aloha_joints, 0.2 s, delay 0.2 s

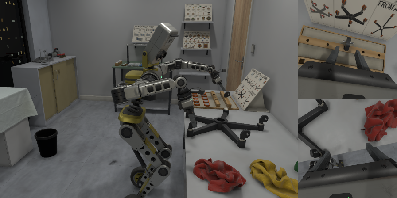R joints 81 111 -65 121 -83 81 11, 317 -470 183, 38 0 -93, 0 -100 0, 110. L joints 99 61 -104 76 -95 51 18, 612 424 111, 57 0 -82, 1 -100 0, 49. Torso joints 312. Base. Camera 238 -1546 634, -13 94 -31, 99 14 0
[1.726, 1.064, -1.817, 1.323, -1.653, 0.899, 0.321, 0.45, 1.415, 1.943, -1.129, 2.107, -1.442, 1.417, 0.200, 1.00, 0.312, 0.000, 0.000, 0.000]

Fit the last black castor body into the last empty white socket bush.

[1.726, 1.062, -1.818, 1.325, -1.657, 0.898, 0.328, 0.45, 1.415, 1.943, -1.129, 2.107, -1.442, 1.417, 0.200, 1.00, 0.312, 0.000, 0.000, 0.000]
